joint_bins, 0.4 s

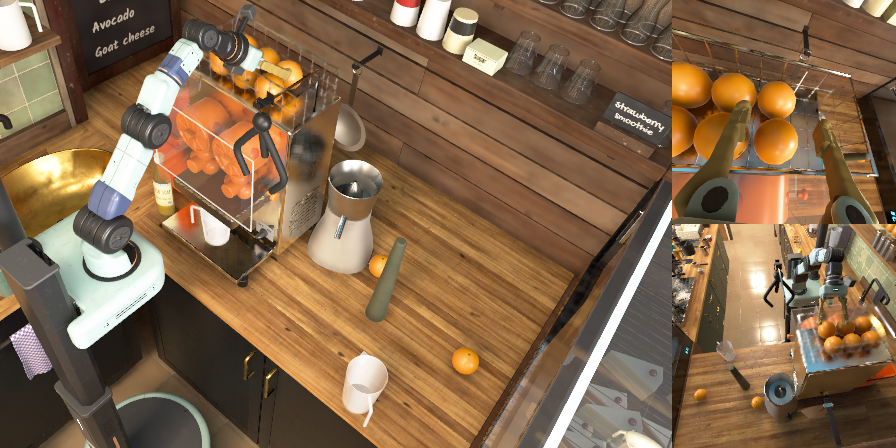R joints -6 33 29 -13 66 -169, 545 4 1499, 79 -13 -60, -12 -99 5, 78. Torso joints 985. Camera -301 -710 2264, 57 32 -76, 61 -78 13

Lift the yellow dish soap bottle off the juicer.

119 103 137 111 138 169 118 128
